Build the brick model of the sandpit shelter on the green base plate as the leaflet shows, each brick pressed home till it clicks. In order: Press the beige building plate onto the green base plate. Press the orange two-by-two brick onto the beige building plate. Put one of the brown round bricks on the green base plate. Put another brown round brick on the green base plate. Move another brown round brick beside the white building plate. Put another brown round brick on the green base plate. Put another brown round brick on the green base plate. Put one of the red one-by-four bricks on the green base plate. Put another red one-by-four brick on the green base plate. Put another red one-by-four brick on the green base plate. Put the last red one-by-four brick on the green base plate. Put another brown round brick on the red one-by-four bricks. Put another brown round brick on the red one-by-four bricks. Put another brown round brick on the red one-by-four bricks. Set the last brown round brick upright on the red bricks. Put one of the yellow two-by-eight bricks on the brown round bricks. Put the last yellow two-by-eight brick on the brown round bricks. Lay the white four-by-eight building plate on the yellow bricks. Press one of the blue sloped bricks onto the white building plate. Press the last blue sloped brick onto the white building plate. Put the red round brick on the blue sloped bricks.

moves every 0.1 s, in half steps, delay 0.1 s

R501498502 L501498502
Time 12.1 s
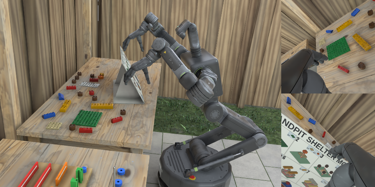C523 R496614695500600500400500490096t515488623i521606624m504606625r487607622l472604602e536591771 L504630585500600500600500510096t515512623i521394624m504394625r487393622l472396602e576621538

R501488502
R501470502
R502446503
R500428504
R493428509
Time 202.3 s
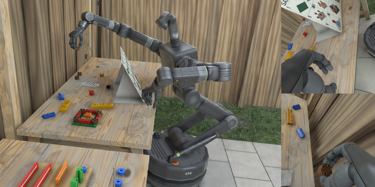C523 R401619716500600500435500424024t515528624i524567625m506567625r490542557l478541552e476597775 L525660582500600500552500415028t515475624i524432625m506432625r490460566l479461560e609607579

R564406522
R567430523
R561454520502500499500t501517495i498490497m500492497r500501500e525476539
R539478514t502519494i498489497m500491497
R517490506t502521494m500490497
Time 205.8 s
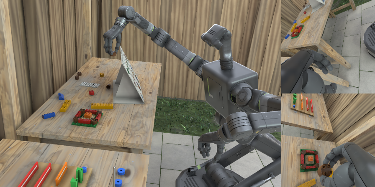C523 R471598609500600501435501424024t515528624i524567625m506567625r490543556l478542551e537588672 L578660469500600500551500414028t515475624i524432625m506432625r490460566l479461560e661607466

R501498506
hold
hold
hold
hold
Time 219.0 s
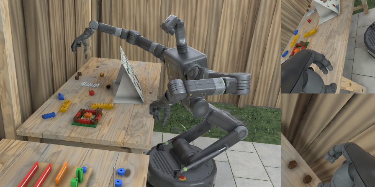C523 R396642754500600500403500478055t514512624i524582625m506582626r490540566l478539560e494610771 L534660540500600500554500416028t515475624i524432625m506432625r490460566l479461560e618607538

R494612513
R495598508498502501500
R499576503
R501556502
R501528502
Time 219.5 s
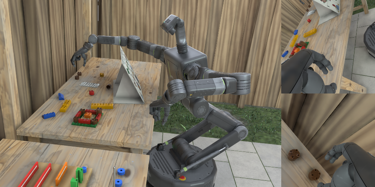C523 R394667757500600499402500479055t514512624i524582625m506582626r490540566l478539560e494620773 L534660540500600500554500416028t515475624i524432625m506432625r490460566l479461560e618607538

hold
hold
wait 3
R502496499
R502496496
hold
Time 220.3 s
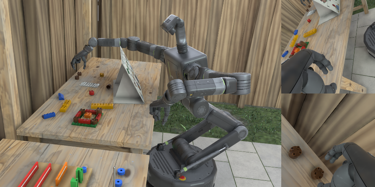C523 R394671757500600499402500479055t514512624i524582625m506582626r490540566l478539560e494622773 L534660540500600500554500416028t515475624i524432625m506432625r490460566l479461560e618607538

hold
hold
R501518502t501504500i500497500m500497500
R501536502t501506500i500495500m500495500e499504498
R504546502502500499500i500495500m500495500e497512499
R503536501t500504500i500495500m500494500e497512499
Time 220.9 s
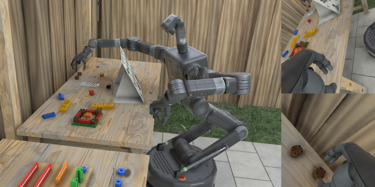C523 R394674757500600499402500479050t515515624i524580625m506580626r490540566l478539560e494622773 L534660540500600500554500416028t515475624i524432625m506432625r490460566l479461560e618607538

R503526501t500504500i500495500m500494500e499512498
R501514502i500495500m500494500
Rt500504500i500495500m500494500
Rt500504500i500495500m500494500
Rt500504500i500495500m500494500
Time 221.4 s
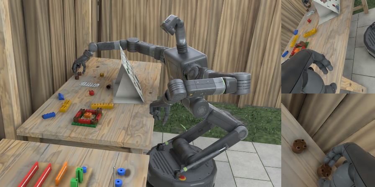C523 R394681757501600500402501479035t515521624i524572625m506571626r490540566l478539560e494624773 L534659540500600500554500416028t515475624i524432625m506432625r490460566l479461560e618607538

Rt500504500i500495500m500494500
Rt500504500i500495500m500494500
R502498499t499500500i500495500m500499499
Rt500507498i499498499m500497498
R502494499t501517496i499495498m500493497r500500498l501501498
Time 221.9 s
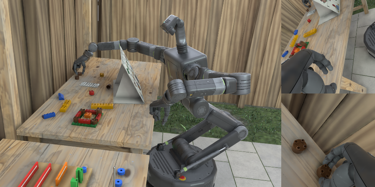C523 R394681757501600500402501479027t515523625i524565626m506564626r490540566l478539560e494624773 L534660540500600500554500416028t515475624i524432625m506432625r490460566l479461560e618607538

R503476501t503525493i498491497m500489496r500500497
R503452501t502525492i498489496m500488495r500500497l501500497
R503424501i498487496m500487494r500500497l501500498
R504404495m499487495r500500497l501500498
R507388491500502500500r500500497l500500498e502460496
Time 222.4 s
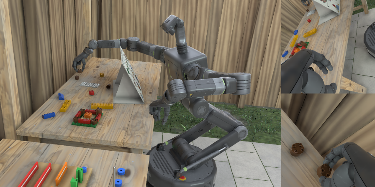C523 R394673757500600500402500479024t516526624i524566625m506564625r490540562l479539556e494622774 L534659540500600500554500416028t515475624i524432625m506432625r490460566l479461560e618607538

R509378488r500500497l500500498e499452491
R512376486500502500500e501452490
R516374479500502500500r500501497l500501498e499450487
R521380473500504500500e501452486
R523380468500506500500
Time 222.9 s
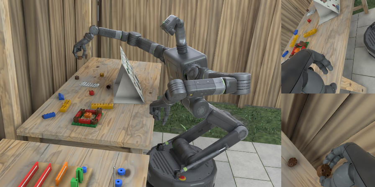C523 R396645754500600500402500480023t516526624i524566625m505563625r490540558l479540553e495611772 L534660540500600500554500416028t515475624i524432625m506432625r490460566l479461560e618607538

R530386461500506500500r500501499l500501498
R534390455500506500500
R540396446500508500500
R544400437500508500500r499501499e507450480
R551412430500510500500e508450482
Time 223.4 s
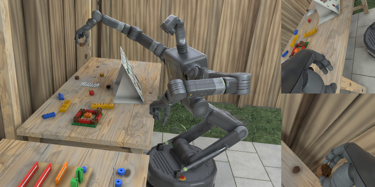C523 R403618744500600500401500486023t516526624i524566625m505563625r490542557l478541551e496600769 L534660540500600500554500416028t515475624i524432625m506432625r490460566l479461560e618607538

R556420422500512500500e509454480
R562436417499512498500e508460482
R563446414499512498500
R558462421500512500500
R548478436500510500500
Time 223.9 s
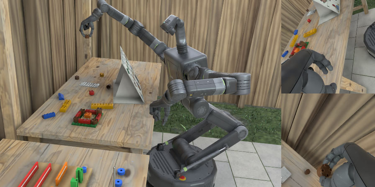C523 R416601725500600500400500495023t516526624i524566625m505563625r489542556l478542551e498590765 L534659539500600500554500416028t515475624i524432625m506432625r490460566l479461560e618607538

R529490462
hold
hold
hold
hold
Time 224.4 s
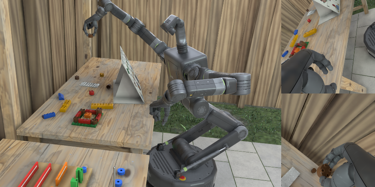C523 R422598716500600500400500500023t516526624i524566625m505563625r489542556l478542551e499587763 L534660539500600500554500416028t515475624i524432625m506432625r490460566l479461560e618607538

hold
hold
R502500503
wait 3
B500501500
B498506500
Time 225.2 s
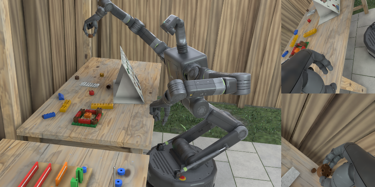C523 R423598716500600500400500500023t516526624i524566625m505563625r489542556l478542551e499587763 L534660539500600500554500416028t515475624i524432625m506432625r490460566l479461560e618607538

B495514500
B492525500
B489536500
B486546500
Rt500524493r500501500 B484553500
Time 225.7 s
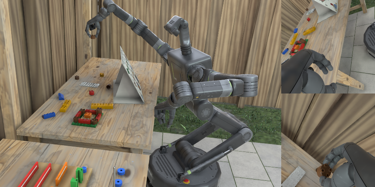C523 R429598707500600499400500500023t516526624i524566625m505563625r489542556l478542551e504587755 L541659530500600500554500416028t515475624i524432625m506432625r490460566l479461560e623607531

R503496498 B482559499
B480563499
B479567499
B479568500
B479568500
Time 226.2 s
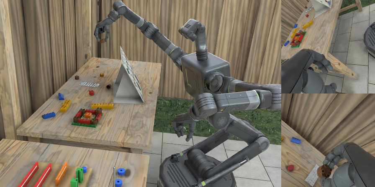C523 R448598680500600500400500500023t514526624i524565625m505563625r490543556l478542551e522587729 L559659503500600500554500416028t515475624i524432625m506432625r490460566l479461560e641607505

B480566500
Rt503524492 B481562500
B483555500
B485547500
B488539499
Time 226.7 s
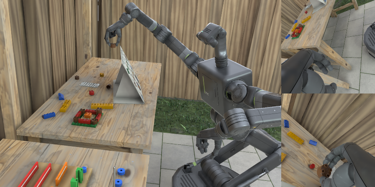C523 R467598652500600500400500500023t514526624i524565625m505563625r490543556l478542551e542587701 L578660475500600500554500416028t515475624i524432625m506432625r490460566l479461560e660607476

B491530499
B494520500
B497509500
hold
hold
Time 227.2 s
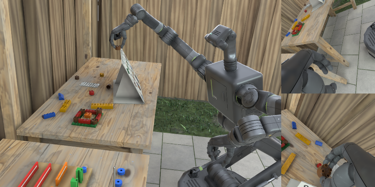C523 R474598643500600500400500500023t514526624i524565625m505563625r490543556l478542551e550588690 L585660465500600500554500416028t515475624i524432625m506432625r490460566l479461560e668607464

hold
hold
hold
hold
hold
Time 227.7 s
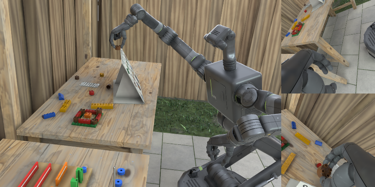C523 R474598643500600500400500500023t514526624i524565625m505563625r490543556l478542551e550587690 L584660466500600500554500416028t515475624i524432625m506432625r490460566l479461560e668607465

hold
R496490486
R491484466
R484484437
R478494420500498500500
R473504404
